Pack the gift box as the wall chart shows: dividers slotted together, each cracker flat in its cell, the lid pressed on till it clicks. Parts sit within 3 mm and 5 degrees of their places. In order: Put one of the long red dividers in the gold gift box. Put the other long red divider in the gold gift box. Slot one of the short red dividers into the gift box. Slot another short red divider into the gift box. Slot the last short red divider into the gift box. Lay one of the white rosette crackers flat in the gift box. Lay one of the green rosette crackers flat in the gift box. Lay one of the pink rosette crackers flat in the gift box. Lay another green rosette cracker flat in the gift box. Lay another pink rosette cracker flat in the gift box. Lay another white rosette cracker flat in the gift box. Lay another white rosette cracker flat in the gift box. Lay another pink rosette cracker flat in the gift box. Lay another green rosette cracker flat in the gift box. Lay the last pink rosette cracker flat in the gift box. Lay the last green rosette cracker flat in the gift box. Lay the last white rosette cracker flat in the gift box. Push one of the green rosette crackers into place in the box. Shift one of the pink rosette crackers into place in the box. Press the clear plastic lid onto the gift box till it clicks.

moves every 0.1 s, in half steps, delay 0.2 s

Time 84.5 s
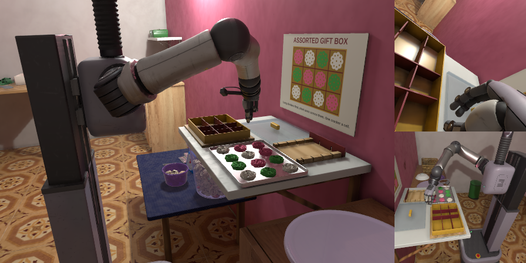C518 R548574507503600506530494595014t512526604i520553605m506553605r492534555e519502418

R593498448504548497500
R593500448504548497500
R593498448504548497500
R593498448502548496500
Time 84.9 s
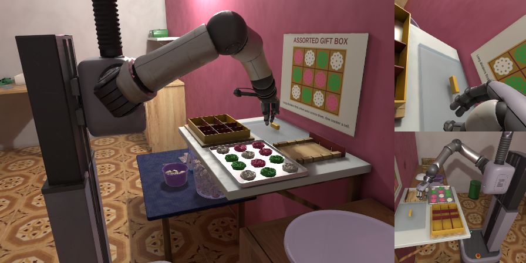C518 R564574498506600506555492583014t512526604i520553605m506553605r492534555e518499417

R593496448502548496500e499496520
R593498448502548496500
R593500448504548497500
R591502447503546495500
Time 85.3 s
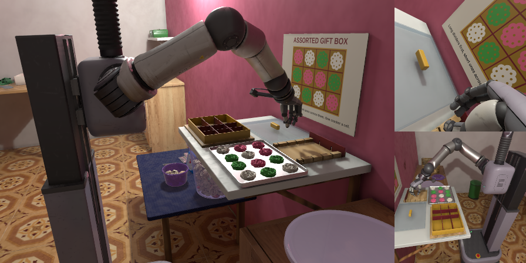C518 R580574489509599506576490565014t512526604i520553605m506553605r492534555e517497420

R587508451503544495500
R578514456502540496500
R563518467502534496500
R546518474501526498500
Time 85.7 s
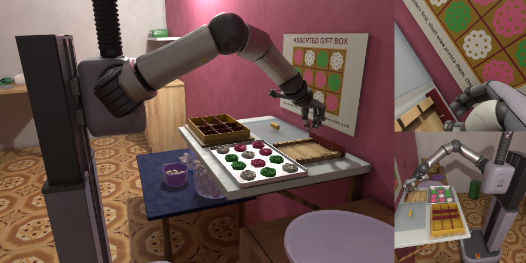C518 R595575480512599505590487542014t512526604i520553605m506553605r492534555e518499424

R527510486501516498500
hold
hold
hold
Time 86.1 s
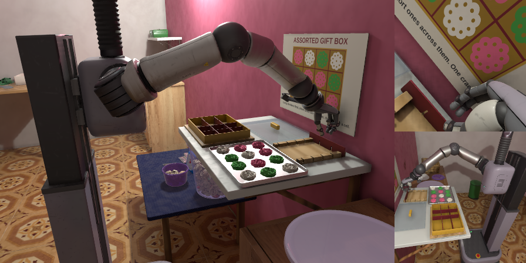C518 R603578476513599504595486529014t512526604i520553605m506553605r492534555e520504428

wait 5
R497508501
R497520501
R499530502e507520504
R499532502
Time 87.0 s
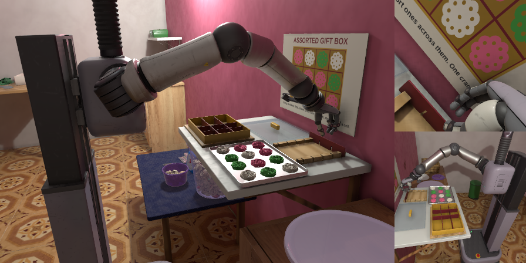C518 R603578476513599504595486528014t512526604i520553605m506553605r492534555e521504428

R499528502
R497522501
R497512501
R497506501
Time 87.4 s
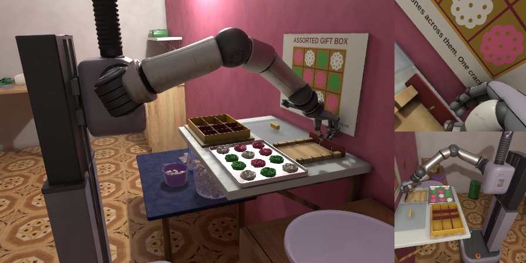C518 R603584476513599504595486528014t512526604i520553605m506553605r492534555e522508430

hold
Rt500504500i500496500m500496500
Rt500505500
Ri500495500m500495500
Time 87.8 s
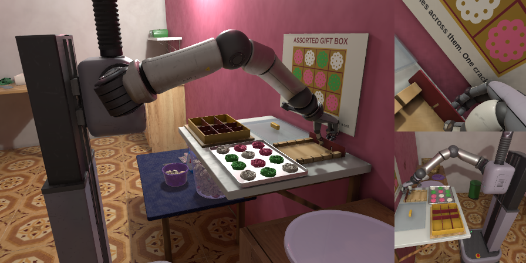C518 R603586476513599504595486528014t512526604i520553605m506553605r492534555e522508430

Rt500504500i500495500m500495500
Rt500504500i500495500m500495500
Rt500504500i500495500m500495500
Rt500505500i499496500m500496500
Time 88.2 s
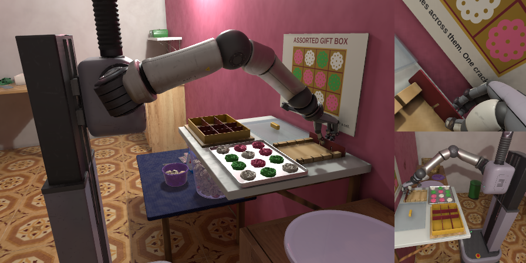C518 R603586476513599504595486528004t512530604i520547605m506548605r492534555e522508430

Rt500503499i499498499m499499499
Rt501506497i499497498m499498498r500500498
Ri499498498
Rt501508498i499496499m500495499r500500497
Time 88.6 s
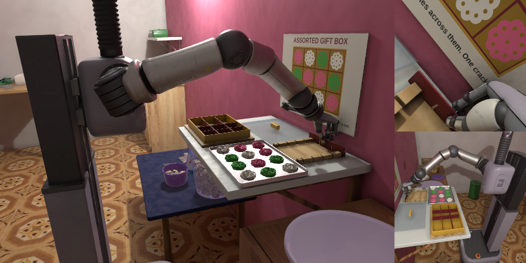C518 R603585476513599504595486528000t512532605i520544606m505545606r492534555e522508430

hold
hold
R497492501r500500498
R497488501
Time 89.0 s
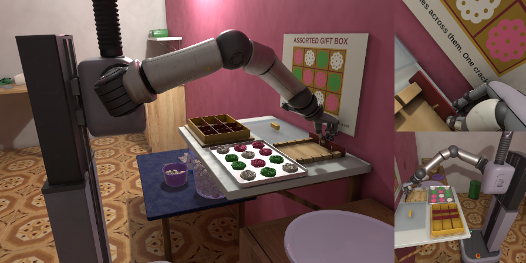C518 R603586476513599504595486528000t512533605i520544606m506544606r492534552e522508430

R497480501
R497474501
R497464501r500501499
R497456501
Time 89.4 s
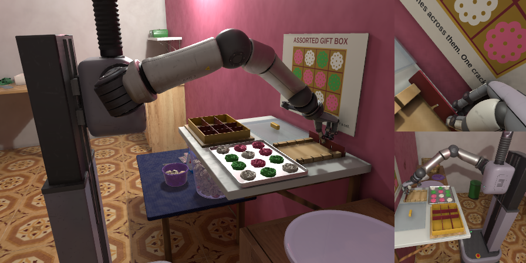C518 R603584476513599504595486528000t512533605i520544606m506544606r492534551e521507429

R497452501
R497454501
R497466501
R497482501499500502500
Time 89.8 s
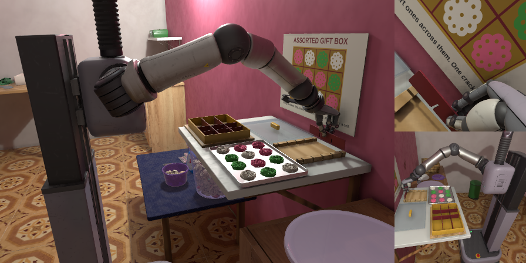C518 R603578476514599504595486528000t512533605i520544606m506544606r492535550e521504428

R497492501
hold
hold
hold
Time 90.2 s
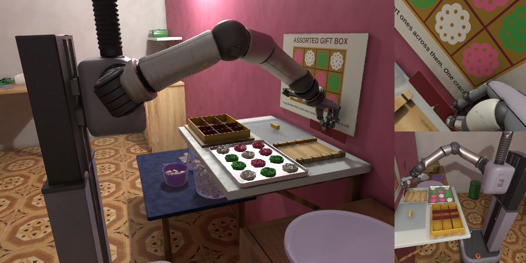C518 R603574476513599504595487528000t512533605i520544606m506544606r492535550e520503427

R480498514500490500500
R459498529498480499500
R433496545498468499500
R416496557498460499500e486468488
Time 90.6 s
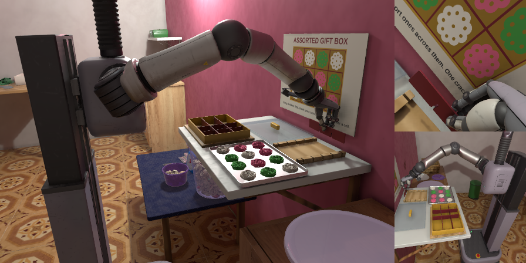C518 R602574477512599504594487530000t512533605i520544606m506544606r492535550e520503427

R406494563498454499500e486472484
R400496567497452501500
R397496569497450501500
R397496569497450501500
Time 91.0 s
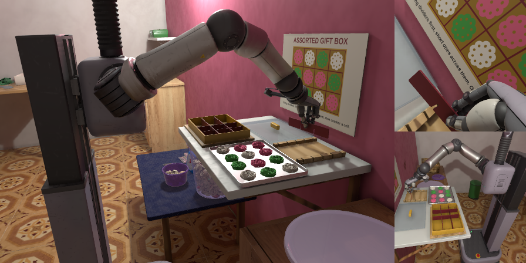C518 R589574486512599506585487551000t512533605i520544606m506544606r492535550e518498425

R397494569499450502500
R397494568499450502500
R397496569499450502500
R397498569497448501500
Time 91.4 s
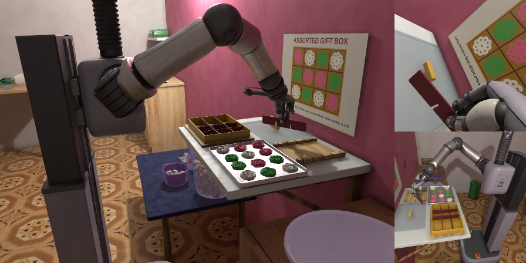C518 R570573499510599508564488576000t512533605i520544606m506544606r492535550e516495423

R398498570497448501500
R398496570497450501500
R398496570499450502500t500507498m499495497e519538507
R398496570499450502500e520540514
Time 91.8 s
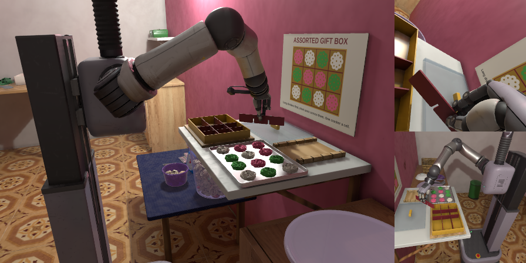C518 R555573509507599508542489590000t512533605i520544606m506544606r492535550e517497423

R399496569499450502500e521546521
R399496569497450501500
R398498570497450501500
R398500570497450501500
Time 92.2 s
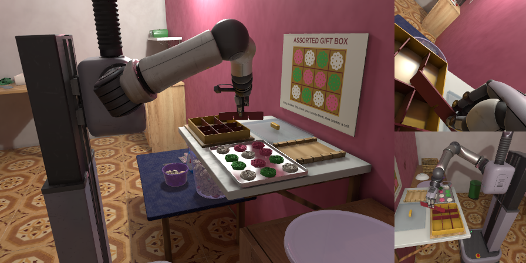C518 R538572521504600509514490598000t512532605i520544606m505543605r492535550e520503425

R406504565500452500500
R415510559500456500500
R430514546500464500500
R447514536499474502500
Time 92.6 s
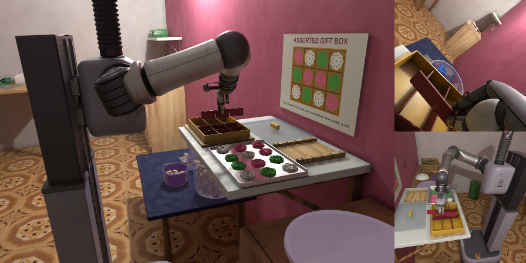C518 R520573533501600509483492598000t512532605i520544606m505543605r492535550e522510436

R467508522500484500500
hold
hold
hold
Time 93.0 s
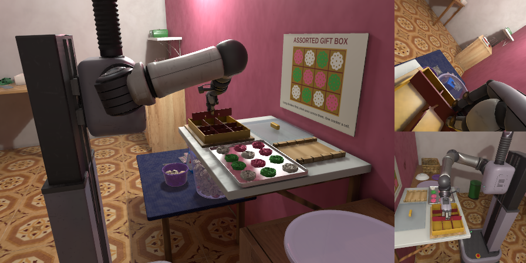C518 R513574538500600508471492595000t512532605i520544606m505543605r492535550e522514441

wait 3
R500500500
hold
R500502500
hold
hold
Rt500508497i500497499m500497498
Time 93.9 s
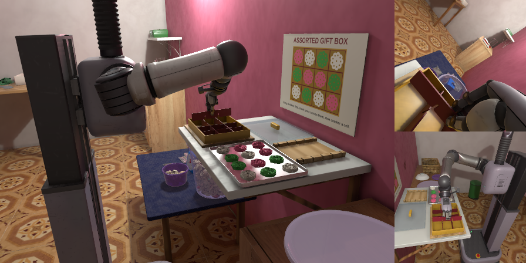C518 R513575538500600508471492595000t512532605i520544606m505543605r492535550e522514441

hold
R498498499497498505500
R498498499494496513500
R498498499493494514500
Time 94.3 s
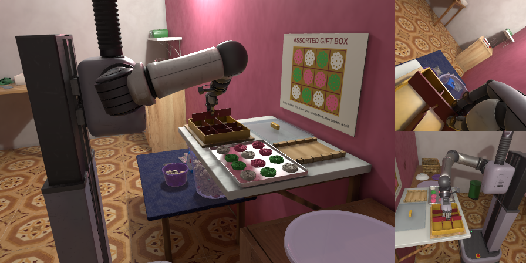C518 R513575538499600508471492595000t512533605i521544606m505544605r492535550e522515441

R497502501
R499504502
R499508502497500501500
R502508501498500504500
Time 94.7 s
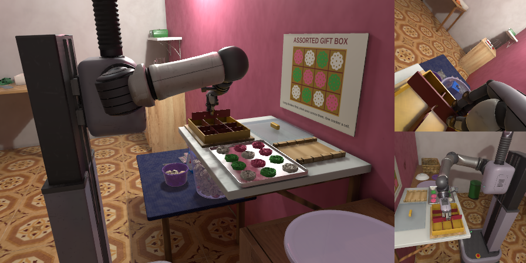C518 R513575538493600505469493595000t512533605i521544606m505544605r492535550e522518442

R504508502
R505506503499500502500
R504502502501500498500
R502502501500500496500
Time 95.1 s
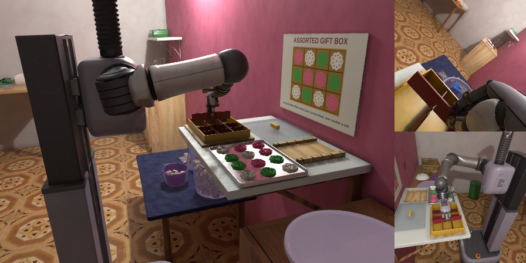C518 R513576538491600504469493595000t512533605i521544606m505544605r492535550e522519442

R498504499502500492500
R496506498502500492500e501500498
R496510500504500493500
R496512500
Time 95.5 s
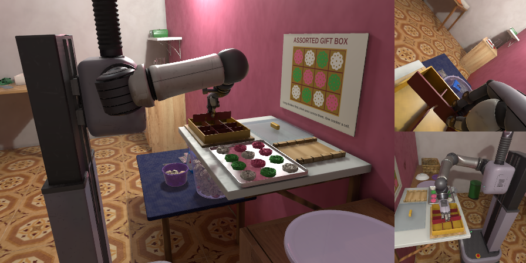C518 R514577538495600505468494595000t512533605i521544606m505544605r492535550e522519443

R496512500
R498510499
R498506499
hold
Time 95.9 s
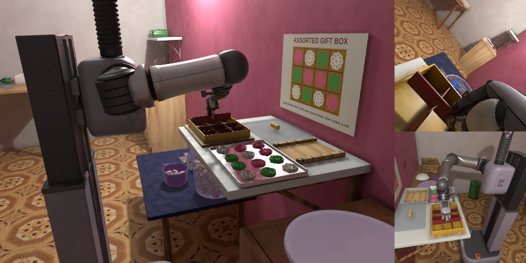C518 R513579538496600506468493595000t512533605i521544606m505544605r492535550e523520442

hold
hold
R500504500500506500500
R500506500500512500500
R500510500
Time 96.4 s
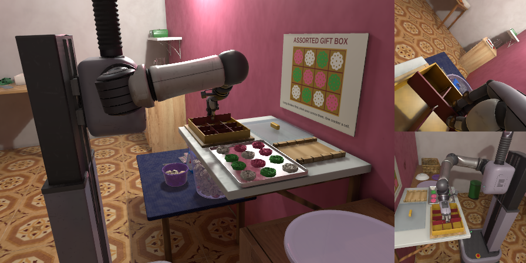C518 R513580538496600506468493595000t512533605i521544606m505544605r492535550e523520442

R497510501
R497514501500502500500
R498518499
R500518500
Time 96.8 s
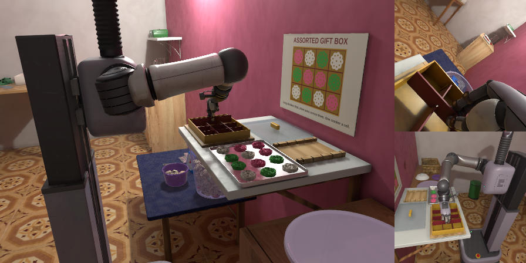C518 R513582538497600506473493596000t512533605i521544606m505544605r492535550e522519442

R500516500t501507498i498496499
R499512502
R497508501t501506499i499497499m500497499
Rt500502500i500499500m500499500
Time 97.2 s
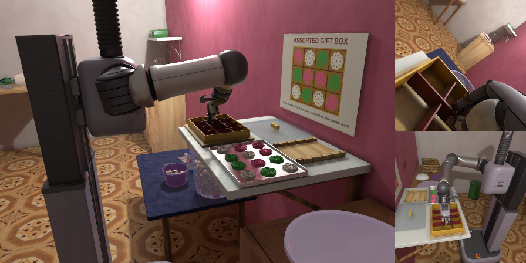C518 R513585538496600506474493596000t512533605i520544606m505544605r492535550e523521443

Rt500499500i501501500m500501500
Rt500498500i501503500m500502500
Rt500497499i500504499m500504499
Rt500496500i501507501m500505500
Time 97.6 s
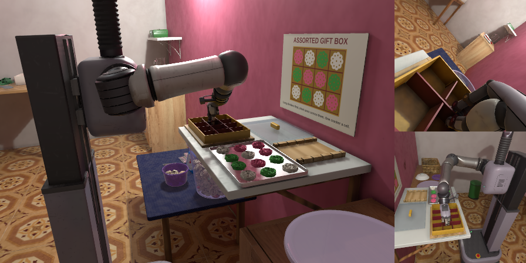C518 R513585538497600506474493596001t512531605i521544606m506545606r492535550e523521443

Rt500494499i500510499m500507500r500499503
Rt500496500i500507499m500505500r500499504
Ri499503499r500499504
Rt501500500r500500503
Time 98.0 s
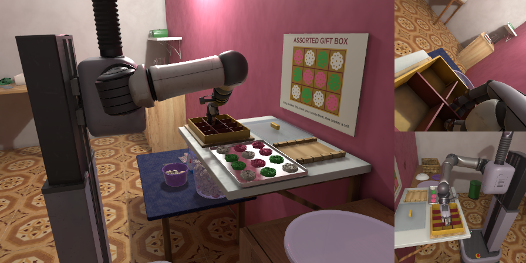C518 R513586538496600506474493596013t512526605i521552606m506552605r492534552e523521443

hold
hold
R500484500
R500468500
R498452499
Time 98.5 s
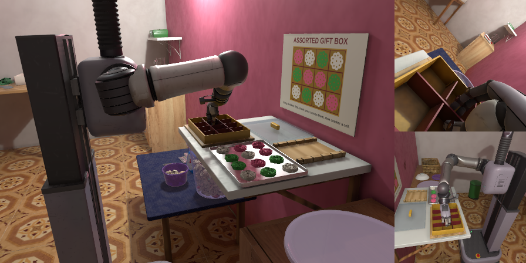C518 R513585538496600506474493596014t513526605i520553605m506553605r492534555e523521443

R497448501
R497462501
hold
hold
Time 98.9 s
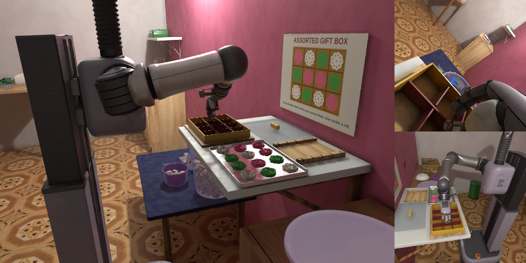C518 R513578538497600506474493596014t513526605i520553605m506553605r492534555e522516442

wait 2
Rt500496501i500505502m499497498
Rt499486502i498517502m499488488
Rt500473501i497528501m499485473
Rt500469498i494529497m500487465
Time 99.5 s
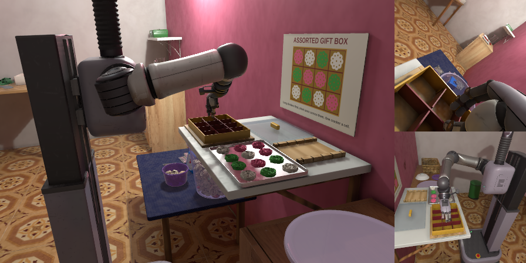C518 R513577538496600506474493596017t513524605i520556607m505551604r492534555e522516442

Rt501476497i495520496m500495471
Rt500487497i495509497m501500485
Ri498505498m501500494
Rm500500498
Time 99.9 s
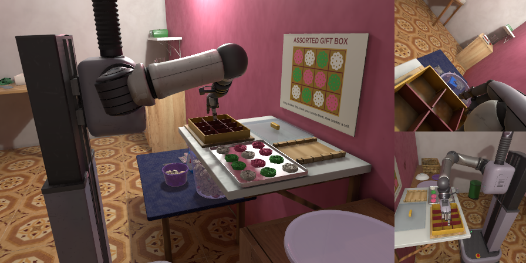C518 R513577538496600506474493596053t513495605i515584606m505536569r492534555e522516442

R499498497500502500500t500508501i500496501
R501498480498506499500t500511501i500488501m500500499
R503496462498514499500t500513501i500488501e502474465
R505496436498522499500t500512500i500491499
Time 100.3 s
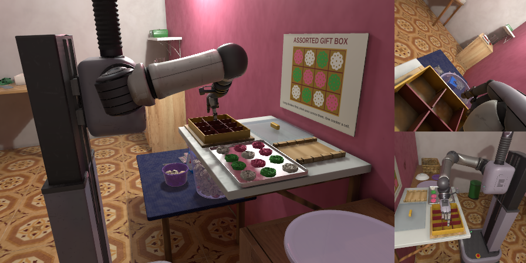C518 R513577538496600506474493596057t513491604i513586605m505536563r492534555e522516442

R505496418497528501500t500511500i500492499
R508496399496534500500t500504500i500498500m500500499
R509496386496538500500t500507500i500494500m500500498r500500498
R511494378496540500500t500500499i500499500m500501500r500500501e451398427
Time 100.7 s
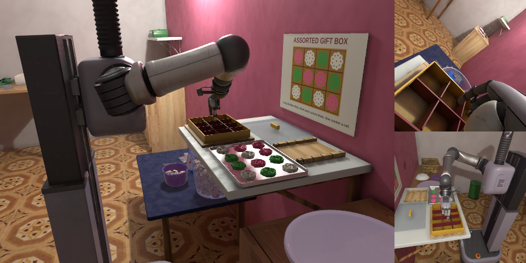C518 R514577529497600506484494599035t513507605i513572605m505536563r492534555e522509434

R511494374496542500500t500504500i500494500m500500499r500500499e439396434
R509494373496542500500t500499500i500499500m500500501r500500501e433406440
R508496375494544499500e445440422
R508500379496542500500t500499500i500502500r500500501e464484397
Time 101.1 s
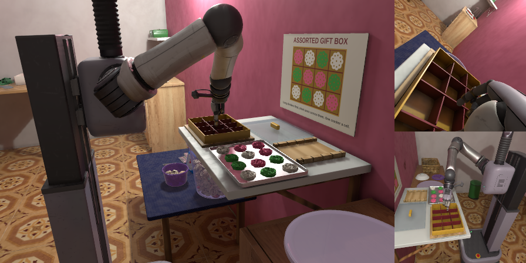C518 R517576509499600504507496600029t513511604i513568605m505537562r492534555e515493422

R508504384496540500500e476516381
R510512398496536500500
R508518415496532500500
R505522436496524500500
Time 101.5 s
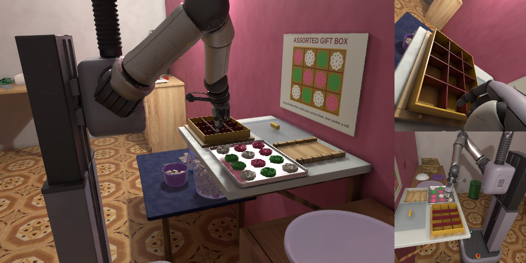C518 R519576486500600502533498594029t513510604i513568605m505536562r492534555e506488401

R503520453496518500500
R501512471
R502506487498506499500
hold
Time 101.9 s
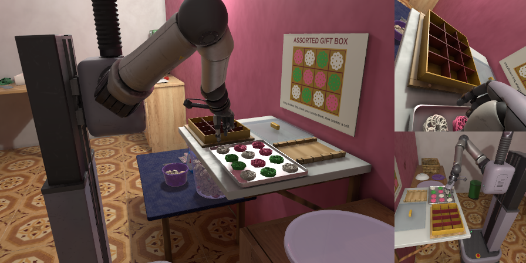C518 R520579475500600501545500589029t513510604i513568606m505536562r492534555e505493393

R499500502
hold
hold
R496516503500486500500
